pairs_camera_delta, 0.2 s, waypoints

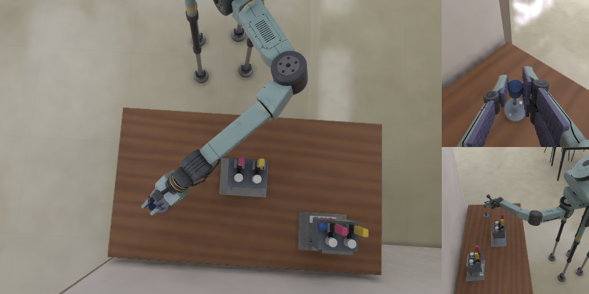R -221 192 976, -62 57 53, -61 -78 12, 20. Base. Camera 1146, 0 -12 -99

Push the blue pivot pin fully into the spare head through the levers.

position x=+3 y=-8 z=-37 rotation rx=+0.0 ry=+1.3 rz=-0.2 grip=-20
